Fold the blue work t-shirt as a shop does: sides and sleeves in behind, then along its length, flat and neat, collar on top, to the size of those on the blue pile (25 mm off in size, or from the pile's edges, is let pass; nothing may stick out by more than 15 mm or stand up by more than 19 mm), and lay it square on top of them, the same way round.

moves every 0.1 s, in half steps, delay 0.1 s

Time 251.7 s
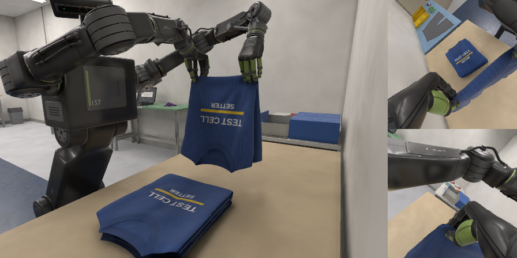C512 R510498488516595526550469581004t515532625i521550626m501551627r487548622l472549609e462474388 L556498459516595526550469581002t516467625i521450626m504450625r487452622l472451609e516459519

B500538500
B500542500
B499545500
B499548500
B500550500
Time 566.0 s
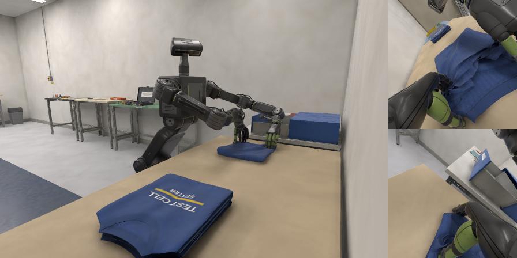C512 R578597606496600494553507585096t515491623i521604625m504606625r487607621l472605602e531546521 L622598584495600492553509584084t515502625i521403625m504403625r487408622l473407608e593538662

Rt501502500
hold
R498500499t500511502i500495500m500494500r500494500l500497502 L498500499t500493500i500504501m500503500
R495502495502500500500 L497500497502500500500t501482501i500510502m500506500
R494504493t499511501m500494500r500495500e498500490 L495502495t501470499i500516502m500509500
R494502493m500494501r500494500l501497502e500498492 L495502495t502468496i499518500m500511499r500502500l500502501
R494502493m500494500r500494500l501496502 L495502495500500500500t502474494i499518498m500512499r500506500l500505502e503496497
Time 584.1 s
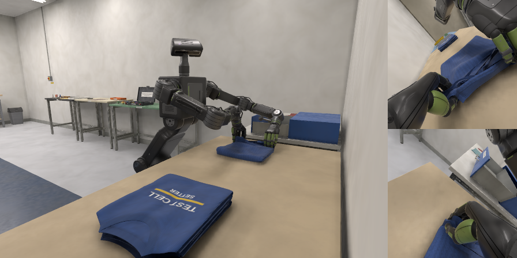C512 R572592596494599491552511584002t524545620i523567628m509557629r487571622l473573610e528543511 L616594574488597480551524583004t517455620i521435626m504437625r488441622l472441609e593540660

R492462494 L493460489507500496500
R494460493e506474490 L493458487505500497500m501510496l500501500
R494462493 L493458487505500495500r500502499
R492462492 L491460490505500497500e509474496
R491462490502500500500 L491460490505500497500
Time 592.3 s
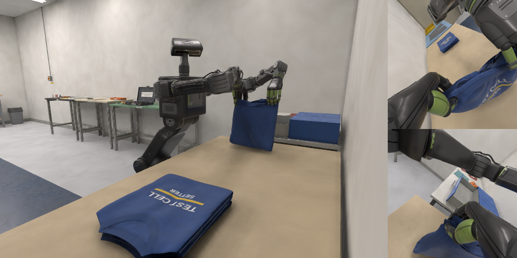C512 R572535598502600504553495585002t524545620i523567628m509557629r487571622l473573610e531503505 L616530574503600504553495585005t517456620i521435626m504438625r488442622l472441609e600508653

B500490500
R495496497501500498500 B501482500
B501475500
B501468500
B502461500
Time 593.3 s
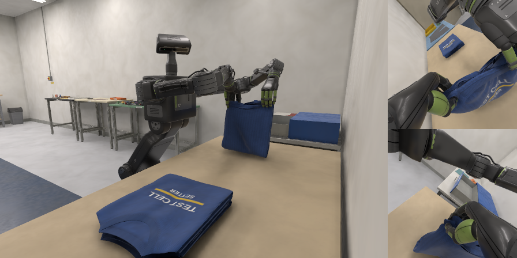C512 R553535564503600504553495585002t524545620i523567628m509557629r487571622l473573610e512503470 L597530540503600504553495585005t517456620i521435626m504438625r488442622l472441609e580507618

B503434500
B502431500
B502430500
B503429500
B503429500
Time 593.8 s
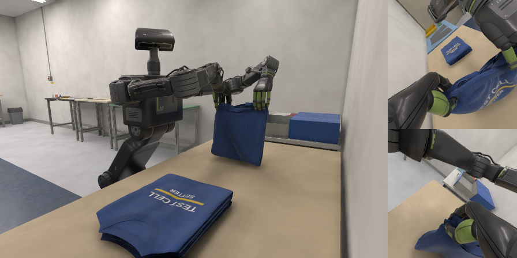C512 R534535531503600505553495585002t524545620i523567628m509557629r487571622l473573610e493503437 L578530507503600504553495585005t517456620i521435626m504438625r488442622l472441609e561507586

B503430500
R498498499 B503432500
B503434500
B502436501
B502441501
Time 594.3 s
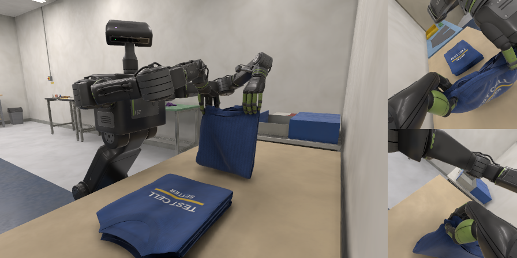C512 R516535498503600505552495585002t524545620i523567628m509557629r487571622l473573610e475503405 L560530475503600504553495585005t517456620i521435626m504438625r488442622l472441609e543508553

B502444500
B502449500
B502455500
B502462500
B501468500
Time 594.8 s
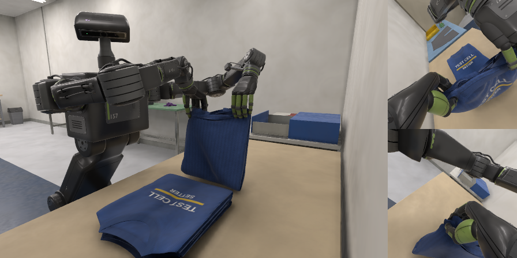C512 R503535476503600505552494585002t524545620i523567628m509557629r487571622l473573610e464503385 L547530453503600504553495585005t517456620i521435626m504438625r488442622l472441609e532508534

B501474500
B501481500
B501488500
hold
hold
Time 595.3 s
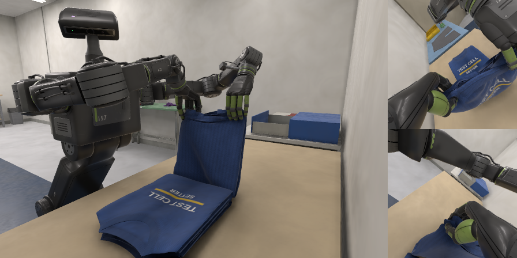C512 R498535466503600505552494585002t524545620i523567628m509557629r487571622l473573610e458503374 L542530443503600504553495585005t517456620i521435626m504438625r488442622l472441609e525508522

hold
hold
hold
hold
hold
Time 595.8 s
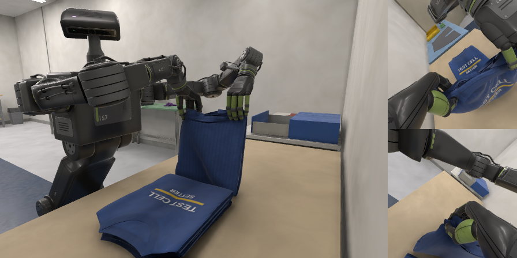C512 R498535467503600504552495585002t524545620i523567628m509557629r487571622l473573610e458503374 L542530444503600504553495585005t517456620i521435626m504438625r488442622l472441609e525508522

hold
hold
hold
hold
hold
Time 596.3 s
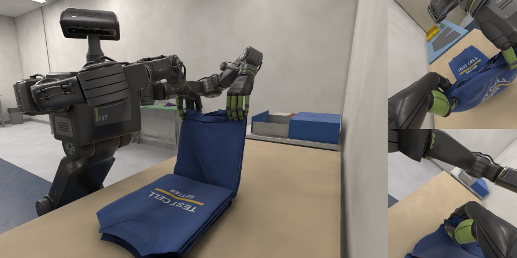C512 R498535467503600504552495585002t524545620i523567628m509557629r487571622l473573610e458503374 L542530444503600504553495585005t517456620i521435626m504438625r488442622l472441609e525508522

hold
hold
hold
hold
B500495500
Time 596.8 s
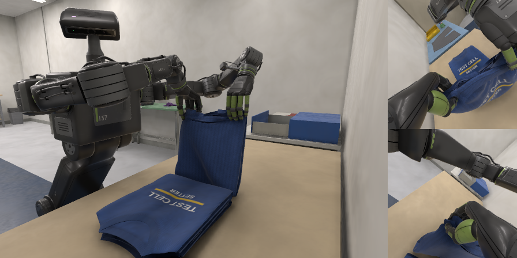C512 R498535467503600504552495585002t524545620i523567628m509557629r487571622l473573610e458503374 L542530444503600504553495585005t517456620i521435626m504438625r488442622l472441609e525508522

B500482500
B500467500
L488494486 B500460500
B500464500
B500478500
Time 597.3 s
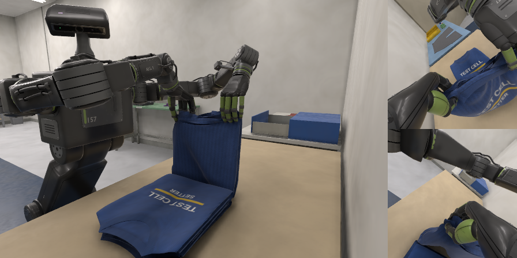C512 R490535454503600505552494585002t524545620i523567628m509557629r487571622l473573610e451503363 L534530431503600504553495585005t517456620i521435626m504438625r488442622l472442609e519507511

hold
R510502522
hold
hold
hold
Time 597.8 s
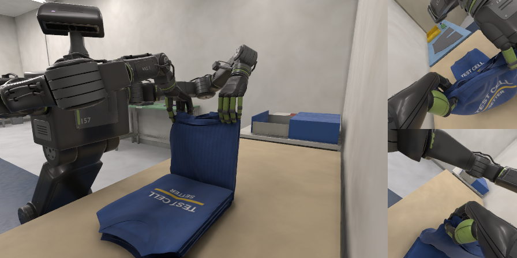C512 R490536454503600504552495585002t524545620i523567628m509557629r487571622l473573610e449503360 L534530431502600503553496585005t517456620i521435626m504438625r488442622l472442609e516508508

hold
hold
hold
hold
hold
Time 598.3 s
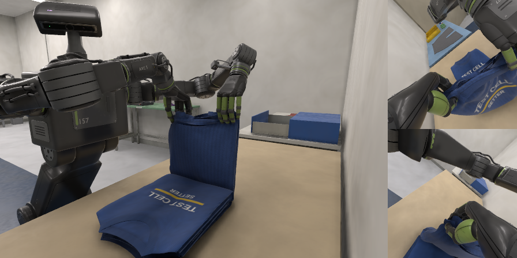C512 R489535452503600505552495585002t524545620i523567628m509557629r487571622l473573610e448503359 L533530429503600504553495585005t517456620i521435626m504438625r488442622l472442609e516508507

hold
hold
hold
R496498499 L495498497
R493502496 L492502494
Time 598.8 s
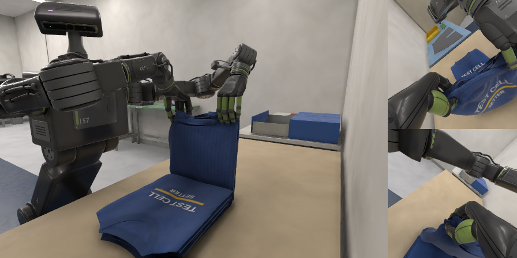C512 R489535452503600505552495585002t524545620i523567628m509557629r487571622l473573610e448503359 L533530429503600504553495585005t517456620i521435626m504438625r488442622l472442609e516508507

R489506490501500498500 L489506488501500498500
R485510483503500497500 L485512481505500497500
R482514476505500497500 L481516472505500497500
R480520470507500496500 L477522467505500497500
R477524467507500496500 L474524463507500496500
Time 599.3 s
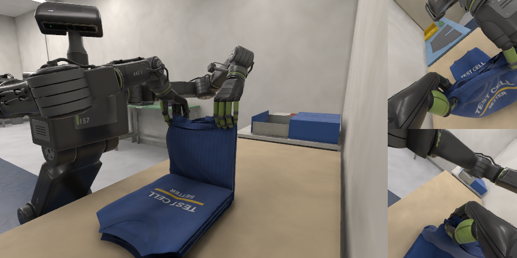C512 R486539447505599508552490585001t524545620i523567628m509557629r487571622l473573610e444508352 L529534423505600508553491585005t517456620i521435626m504438625r488442622l472442609e517508503

R475524467507502496500 L474528463507500494500
R473524467507502496500 L474528463507500494500m501510496r500502500
R475526467505500497500 L474528463507500496500
R478526468505500497500 L474528463505500497500
R478526468507500496500 L475530465505500495500t501481491m500510496e502502467
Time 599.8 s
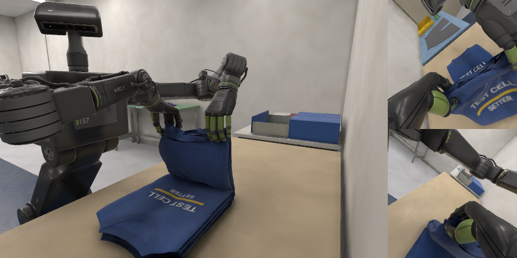C512 R480547438509599514552483584001t524546620i523567628m509557629r487571622l473573610e435516341 L523543413509599515552483584005t517457621i521436626m505438625r487443622l472442609e518510495

R476526469507500494500 L475530465507500494500e500498467
R475526467507500494500 L474530463507500496500
R477528467507500496500 L475532465507500496500t502480490i499519493l500501500
R478526470507500496500 L477530465505500495500
R478528470505500497500 L477532467505500495500
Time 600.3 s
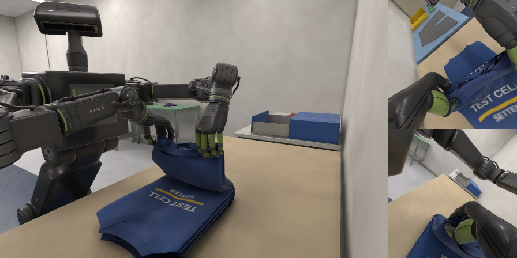C512 R475555429513597521551475582001t524546620i523567628m509557629r487571622l473573610e422525333 L517552403513597521551475582005t517457621i520436625m504438625r487443622l472442609e517511485

R478530470505502497500 L478532468505500497500
R479530472507502496500 L478532468505500497500
R479528472507500496500 L477534467507500494500
R478528470507500494500 L477534467507500494500
R478528468507500494500e439510480 L477532467505500497500
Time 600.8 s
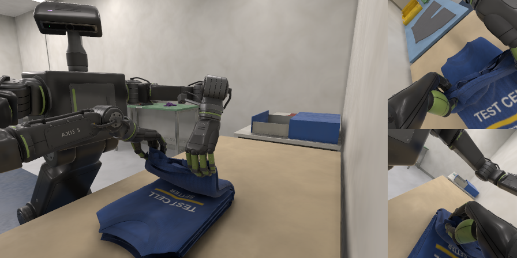C512 R470563421517595527550468580001t524546620i523567628m509557629r487571622l473573610e406532327 L511562394517595527550468580005t517457621i520436625m504438625r487443622l472442609e515514473

R478528468505500497500 L477532467505500497500
R478528468505500497500 L477530467505500495500
R478528468507500496500 L477530467507500494500e483502455
R478526468507502496500 L475530465507500496500i500519493
R479526466505502497500 L477528465505500495500
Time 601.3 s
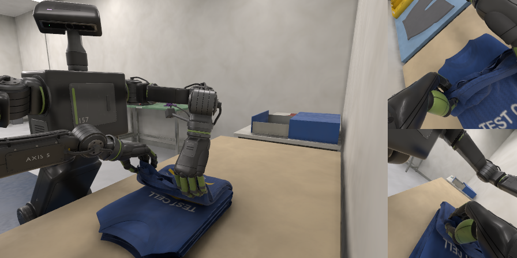C512 R464570413520592533549461578001t524546620i523567628m509557629r487571622l473573610e393533324 L506570386520592533549461578005t517457621i520436625m504439625r487443622l472442609e512516464

R480524470505500497500 L480526470503500495500
R484518475505500497500 L484518475503500497500t501479490
R487514483 L485514483503500497500
R491510490501500498500 L489508490m500510496
R495504497 L495504495500500500500r500502499
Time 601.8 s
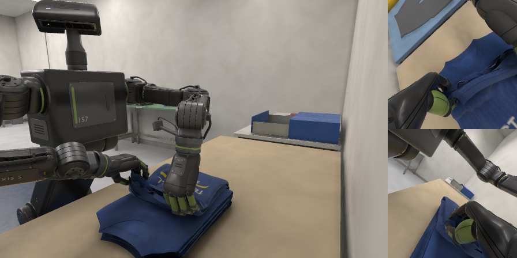C512 R460576406523590537548457576001t524546620i523567628m509557629r487571622l473573610e381534323 L501576378523590537547456576005t517458621i521437625m504439625r487443622l472442609e507518453

hold
Li499519493
hold
hold
Lt501478489
L501496504500500500500
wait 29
R498498500 L498498500
R498498499 L498498499
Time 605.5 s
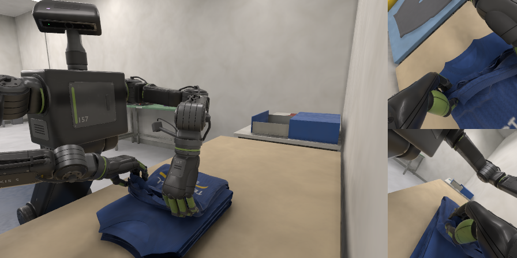C512 R460577405523590537547456576001t524546620i523567628m509557629r487571622l473573610e379535324 L501576378523590537548456576005t517458621i522437625m503439625r487443622l472442609e506519452

R498500499 L497500497
R498500499 L495500495
R497498497 L494498491
R497498495 L493498489502500500500
R497500495 L494498491
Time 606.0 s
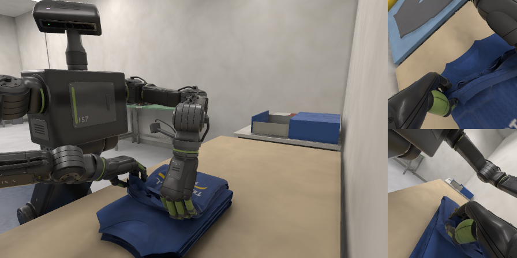C512 R459577404523590537547456576001t524546620i523567628m509557629r487571622l473573610e378535324 L500577376523590537548456576005t517458621i522437625m503439625r487443622l472442609e505519450

R497500497 L494500491
R497500497 L496500491
R497500497502500500500 L493498489500500498500
R497498495 L493498489
R497498495 L493498489
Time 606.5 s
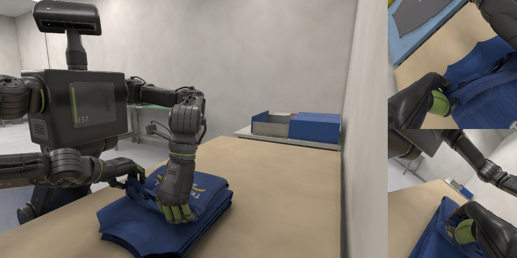C512 R459577402523589538547455576001t524546620i523567628m509557629r487571622l473573610e376535324 L498577372524589538547455576005t517458621i522437625m503439625r487443622l472442609e502519445

R497500497 L494500491
R498500499500500498500 L496500493
L497498497
R498498500 L498498499
hold
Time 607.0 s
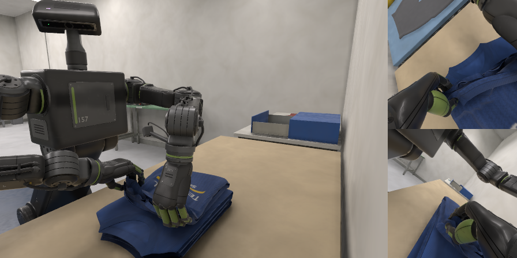C512 R458577401524589538547455576001t524546620i523567628m509557629r487571622l473573610e374535324 L497578370524589538547455576005t517458621i522437625m503439625r487443622l472442609e500519443

hold
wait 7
R500500500 L502498500502500500500
R503500497502502500500 L503498497
R503500497 L503500497501500498500
R503500497501500498500 L503500497
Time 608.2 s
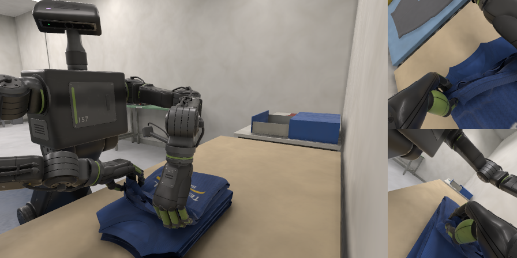C512 R458578400524589539547454575001t524546620i523567628m509557629r487571622l473573610e374535324 L498578370524589539547454575005t517458621i522437625m503439625r487443622l472442609e499519442

R502500500 L502498500
R500500502
hold
L500498502
hold
hold
